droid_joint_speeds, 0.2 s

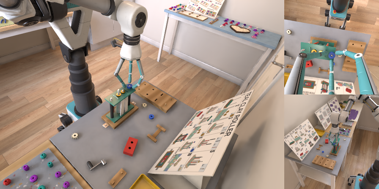R joints 128 27 -116 124 111 -67 16, 470 -30 162, 0 0 -100, 35 94 0, 31, tips 0 -22 199, 19 11 199, -19 11 200. Torso joints 307. Base. Camera 835 -450 637, -41 60 -69, 76 64 10

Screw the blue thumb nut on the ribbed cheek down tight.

[-0.19, 0.08, 0.22, 0.00, -0.11, -0.20, -2.02, 0.82, 0.000, 0.000, 0.000, 0.000, 0.000, 0.000, 0.000, 0.000, 0.000, -0.002, 0.000, 0.000, 0.00]
